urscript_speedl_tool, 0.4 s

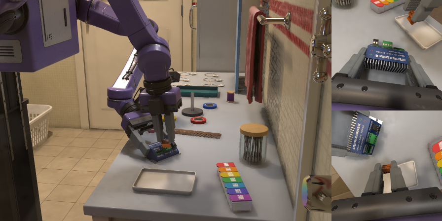R -5 358 898, 12 99 3, 95 -11 -30, 19. L -29 420 984, 56 50 -66, -76 0 -65, 79. Camera 447, 0 31 95, 100 2 0

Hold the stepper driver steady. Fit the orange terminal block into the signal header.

speedl(in_tool([0.016, -0.007, 0.008, 0.21, 0.09, -0.68]), a=5) # right
rq_move(255) # right
speedl(in_tool([0.000, 0.000, 0.000, 0.00, 0.00, 0.00]), a=5) # left
rq_move(69) # left
